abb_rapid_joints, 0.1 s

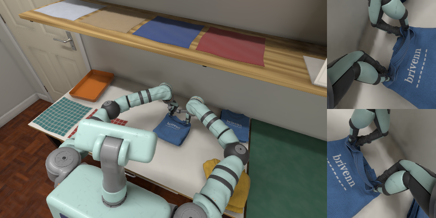R joints 98 45 -72 78 100 -87 71, 644 -92 868, -24 -4 -97, 95 19 -24, 1, tips 12 29 106, 18 42 106, 4 43 105. L joints 96 29 -60 59 100 -89 40, 661 20 869, -20 14 -97, -79 56 25, 0, tips 14 -32 105, 18 -44 106, 4 -43 105. Torso joints 145. Base. Camera 7 -157 1641, 64 22 -74, 38 -92 5
T_ROB_R: MoveAbsJ [97.9,44.6,-72.2,77.7,100.1,-86.6,70.6], vmax, fine, tool0;
T_ROB_R: g_MoveTo 1.1;
T_ROB_R: Set_thumb [12.2,28.9,105.5];
T_ROB_R: Set_index [17.8,42.3,105.6];
T_ROB_R: Set_middle [3.6,42.8,105.2];
T_ROB_L: MoveAbsJ [96.0,28.7,-60.0,59.1,99.7,-89.1,40.1], vmax, fine, tool0;
T_ROB_L: g_MoveTo 0.0;
T_ROB_L: Set_thumb [13.7,-32.1,105.5];
T_ROB_L: Set_index [18.5,-43.6,106.0];
T_ROB_L: Set_middle [3.9,-42.6,105.0];
Set_torso [144.8];
Set_base [0.0,0.0,0.0];

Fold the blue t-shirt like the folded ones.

T_ROB_R: MoveAbsJ [96.4,43.8,-72.4,76.9,98.1,-84.9,69.8], vmax, fine, tool0;
T_ROB_R: g_MoveTo 0.0;
T_ROB_R: Set_thumb [19.4,72.3,78.8];
T_ROB_R: Set_index [14.5,15.0,88.8];
T_ROB_R: Set_middle [4.3,29.1,96.8];
T_ROB_L: MoveAbsJ [94.9,27.6,-60.1,57.3,98.0,-87.2,38.3], vmax, fine, tool0;
T_ROB_L: Set_thumb [19.1,-74.8,77.7];
T_ROB_L: Set_index [13.6,-14.1,87.8];
T_ROB_L: Set_middle [4.3,-29.5,96.5];
